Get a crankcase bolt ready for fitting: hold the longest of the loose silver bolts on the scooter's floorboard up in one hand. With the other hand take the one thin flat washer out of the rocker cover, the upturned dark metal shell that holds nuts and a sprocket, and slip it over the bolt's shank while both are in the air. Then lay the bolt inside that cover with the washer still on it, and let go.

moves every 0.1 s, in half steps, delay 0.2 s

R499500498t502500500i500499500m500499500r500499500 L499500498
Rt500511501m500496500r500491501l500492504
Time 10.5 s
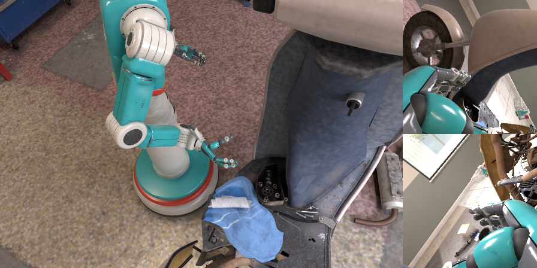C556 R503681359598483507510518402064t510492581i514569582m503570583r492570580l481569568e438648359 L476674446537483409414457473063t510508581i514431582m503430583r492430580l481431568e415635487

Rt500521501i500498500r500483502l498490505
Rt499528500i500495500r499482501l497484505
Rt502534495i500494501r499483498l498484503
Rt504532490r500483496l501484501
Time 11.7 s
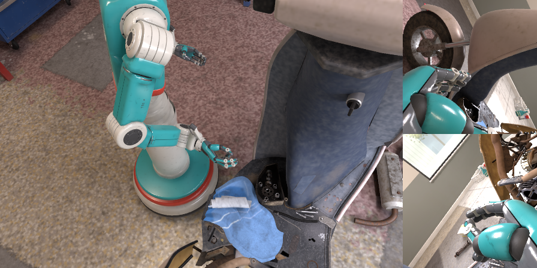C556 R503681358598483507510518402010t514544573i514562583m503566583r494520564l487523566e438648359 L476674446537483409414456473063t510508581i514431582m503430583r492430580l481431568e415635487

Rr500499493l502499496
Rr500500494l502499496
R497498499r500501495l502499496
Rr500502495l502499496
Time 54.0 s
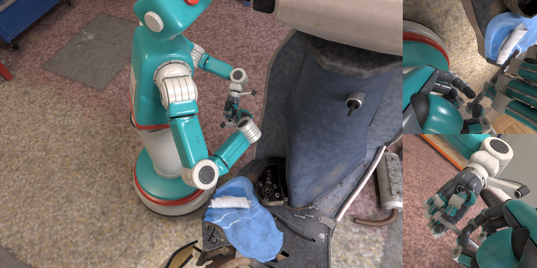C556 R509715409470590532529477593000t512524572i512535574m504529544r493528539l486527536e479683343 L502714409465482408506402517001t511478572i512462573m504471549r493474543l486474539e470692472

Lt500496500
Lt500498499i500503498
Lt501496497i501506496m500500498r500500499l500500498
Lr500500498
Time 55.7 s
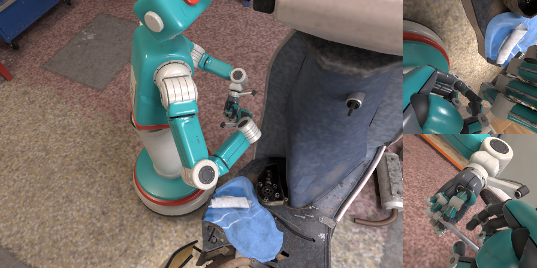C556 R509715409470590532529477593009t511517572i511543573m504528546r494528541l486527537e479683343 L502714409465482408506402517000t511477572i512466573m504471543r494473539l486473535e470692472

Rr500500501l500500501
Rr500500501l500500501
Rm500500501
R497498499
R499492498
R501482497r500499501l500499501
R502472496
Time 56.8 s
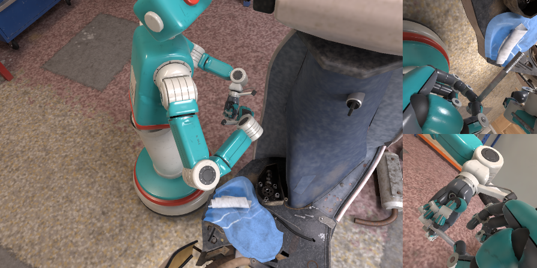C556 R510709407470590532529477593008t512518572i511544573m504528549r494527543l486526539e480681341 L502714409465482408506402517000t511477572i512466573m504471543r494473539l486473535e470692472

R528496425480516480500
R529502420478518476500
R530510421478518476500
R529526427478518476500
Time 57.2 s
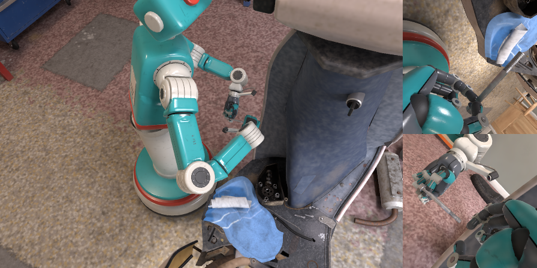C556 R516708393485596522536484592008t512518572i511544573m504528549r494526544l486526539e478672334 L502714409465482408506402517000t511477572i512466573m504471543r494473539l486473535e470692472

R528538432478518476500
R528548437478518476500
R528554437478518476500
R528558437478518476500
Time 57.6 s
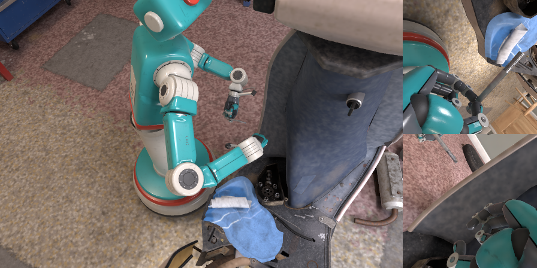C556 R523715378504600508546491588008t512518572i511544573m504528549r494526544l486526539e471669332 L502714409465482408506402517000t511477572i512466573m504471543r494473539l486473535e470692472

R528558440476518477500
R528558440476516477500
R529560441479516478500
R526562448484514482500
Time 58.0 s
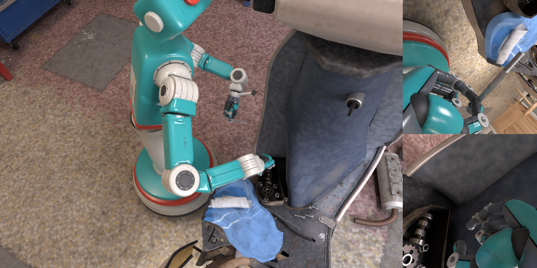C556 R530727364521597490556497583008t512518572i511544573m504528549r494526544l486526539e468673334 L502714409465482408506402517000t511477572i512466573m504471543r494473539l486473535e470692472

R520560461490508488500
R514550474494504494500
R509536485
R505520492
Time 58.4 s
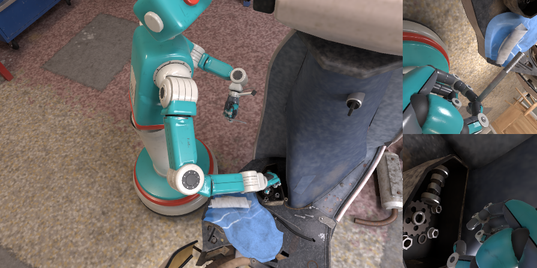C556 R535740354530593478562498578008t512518572i511544573m504528549r494526544l486526539e470679338 L502714409465482408506402517000t511477572i512466573m504471543r494473539l486473535e470692472

hold
hold
hold
R498506501
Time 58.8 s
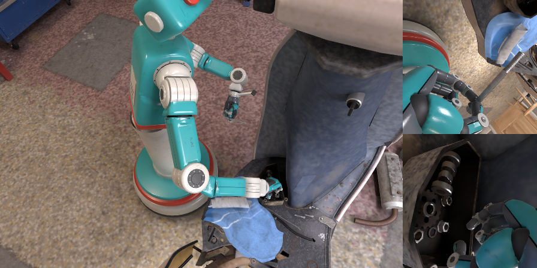C556 R536744352530593477563499578008t512518572i511544573m504528549r494526544l486526539e473681340 L502714409465482408506402517000t511477572i512466573m504471543r494473539l486473535e470692472

R498514501
R498524501502500499500
R498530501
R498530501
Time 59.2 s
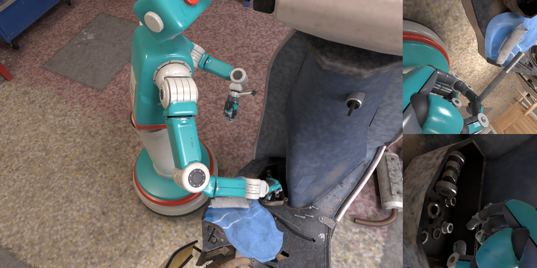C556 R536747352530593478563499578008t512518572i511544573m504528549r494526544l486526539e474682341 L502714409465482408506402517000t511477572i512466573m504471543r494473539l486473535e470692472

R500526500
R498520501
R500514500
R502506499
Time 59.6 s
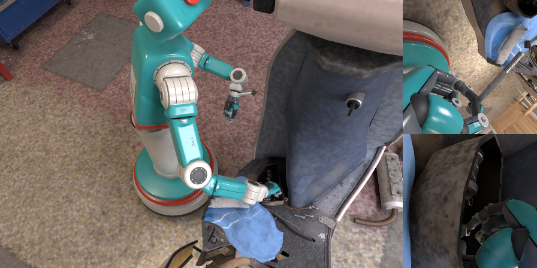C556 R536753352530593478562498578008t512519572i511544573m504528549r494526544l486526539e475687347 L502714409465482408506402517000t511477572i512466573m504471543r494473539l486473535e470692472

R503502498
R502500496
R504500495
R503502498t499499500
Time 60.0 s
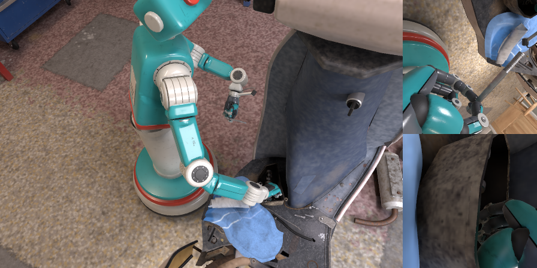C556 R537755352530593478563498578007t512519572i511544573m504528549r494526544l486526539e476689349 L502714409465482408506402517000t511477572i512466573m504471543r494473539l486473535e470692472

R502504499
hold
R500502500
Rt499498500
